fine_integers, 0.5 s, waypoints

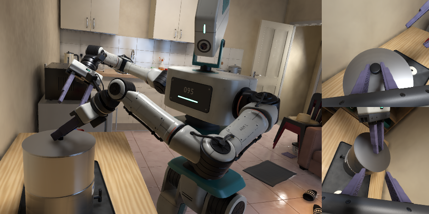R 484 -260 342, 55 44 -71, 83 -27 49, 62. L 560 -137 285, 44 -62 -64, -82 -58 0, 31. Base. Camera 798 592 585, -64 -73 -25, -76 64 10
48387,-26048,34185,21692,18837,11912,6176,56048,-13671,28545,22579,-11686,10497,3069,0,0,0

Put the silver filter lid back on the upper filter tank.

48396,-26056,34180,21695,18836,11913,6176,55974,-13591,28529,22600,-11695,10489,6147,-12,6,-1
